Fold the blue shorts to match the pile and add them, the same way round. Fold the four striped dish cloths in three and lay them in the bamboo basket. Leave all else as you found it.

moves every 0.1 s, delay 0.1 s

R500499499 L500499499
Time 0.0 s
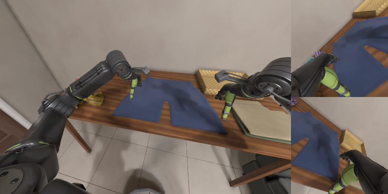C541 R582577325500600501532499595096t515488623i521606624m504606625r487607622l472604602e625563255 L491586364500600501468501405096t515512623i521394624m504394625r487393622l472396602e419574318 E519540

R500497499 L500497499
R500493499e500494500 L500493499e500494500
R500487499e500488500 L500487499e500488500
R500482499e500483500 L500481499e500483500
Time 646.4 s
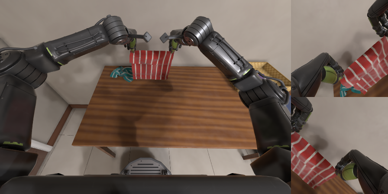C552 R539569383501593537486463592000t515539625i521551626m505550626r487547622l473549609e598567301 L488570384501593537483537409000t515463625i520450625m504452625r487453622l472451609e417546306 E500552

hold
hold
hold
hold
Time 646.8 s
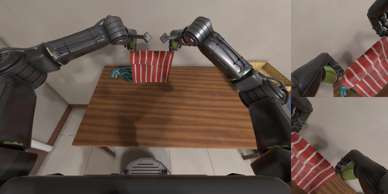C552 R539569383501593538486463592000t515539625i521551626m505550626r487547622l473549609e598567301 L488570384501593537483537409000t515463625i520450625m504452625r487453622l472451609e417546306 E500552

hold
hold
hold
hold
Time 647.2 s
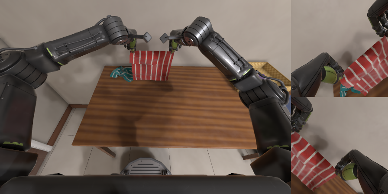C552 R539569383501593538486463592000t515539625i521551626m505550626r487547622l473549609e598567301 L488570384501593537483537409000t515463625i520450625m504452625r487453622l472451609e417546306 E500552

hold
hold
hold
hold
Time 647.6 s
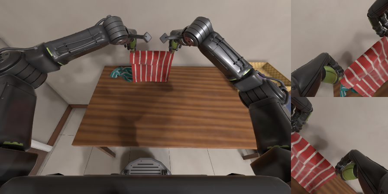C552 R539569383501593537486463592000t515539625i521551626m505550626r487547622l473549609e598567301 L488570384501593537483537409000t515463625i520450625m504452625r487453622l472451609e417546306 E500552

hold
hold
hold
hold
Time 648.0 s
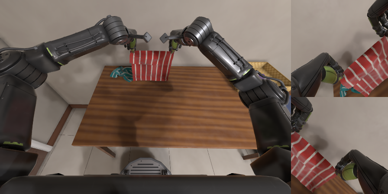C552 R539569383501593538486463592000t515539625i521551626m505550626r487547622l473549609e598567301 L488570384501593537483537409000t515463625i520450625m504452625r487453622l472451609e417546306 E500552

hold
hold
hold
hold
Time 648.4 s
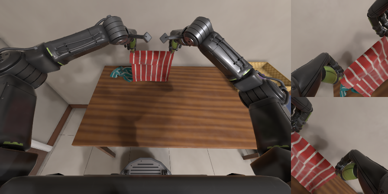C552 R539569383501593538486463592000t515539625i521551626m505550626r487547622l473549609e598567301 L488570384501593537483537409000t515463625i520450625m504452625r487453622l472451609e417546306 E500552

hold
hold
hold
hold
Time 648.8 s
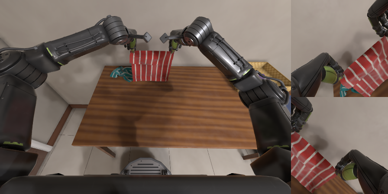C552 R539569383501593538486463592000t515539625i521551626m505550626r487547622l473549609e598567301 L488570384501593537483537409000t515463625i520450625m504452625r487453622l472451609e417546306 E500552

hold
hold
hold
B500499500
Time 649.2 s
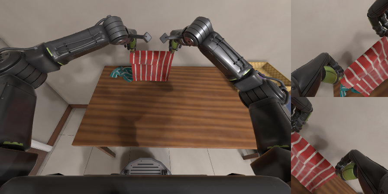C552 R539569383501593538486463592000t515539625i521551626m505550626r487547622l473549609e598567301 L488570384501593537483537409000t515463625i520450625m504452625r487453622l472451609e417546306 E500552

B500496500
B500491500
B500486500
B500481500
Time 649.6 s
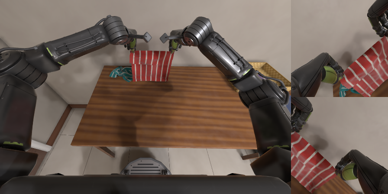C552 R539569383501593538485463592000t515539625i521551626m505550626r487547622l473549609e598567301 L488570384501593537483537409000t515463625i520450625m504452625r487453622l472451609e417546306 E500552

B501477500
B501472499
B501467499
B500463500
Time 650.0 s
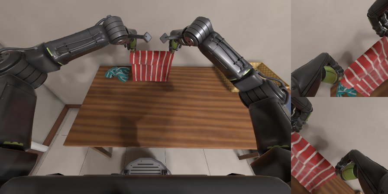C552 R539569383501593537486463592000t515539625i521551626m505550626r487547622l473549609e597567301 L488570384501593537483537409000t515463625i520450625m504452625r487453622l472451609e415546306 E500552

B500459500
B501455500
L501498498 B501451499
B501448499
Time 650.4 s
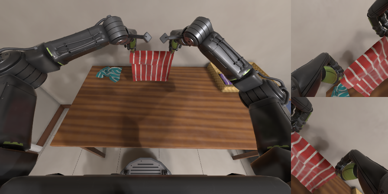C552 R539569383501593538486463592000t515539625i521551626m505550626r487547622l473549609e596567301 L488569384501593537483537409000t515463625i520450625m504452625r487453622l472451609e414546307 E500552

B501445499
B501442500
B501439500
B501436500
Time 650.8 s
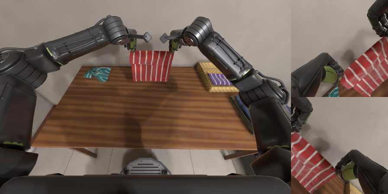C552 R539569383501593537486463592000t515539625i521551626m505550626r487547622l473549609e595567301 L488570384501593537483537409000t515463625i520450625m504452625r487453622l472451609e414546306 E500552

B501435499
B501434499
B501432499
B501431500
